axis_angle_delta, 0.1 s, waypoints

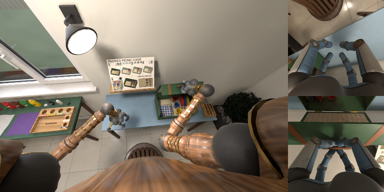R 606 -449 458, 71 -1 -70, 51 70 50, 14, tips 0 -18 176, 17 -1 175, -1 15 174, -15 1 173. L 403 145 287, -1 -18 -98, -25 95 -17, 40, tips 0 30 179, 29 0 179, 0 -29 179, -29 0 179. Base. Camera 105 -9 1146, 53 -7 -84, -13 -99 0

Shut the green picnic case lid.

right position: -2.6 -0.1 -0.8; rotation: -0.31 -0.95 -0.01 0.9; gripper: 0.0; thumb: -0.1 1.6 -1.0; index: -2.1 1.6 -1.5; middle: 1.5 -1.8 -1.3; ring: 1.3 -1.6 -0.9
left position: 0.0 0.0 0.1; rotation: 0.24 -0.11 0.97 0.5; gripper: 4.0; thumb: 0.0 0.0 0.0; index: 0.0 0.0 0.0; middle: 0.0 0.0 0.0; ring: 0.0 0.0 0.0
base: 0.0 0.0 0.0
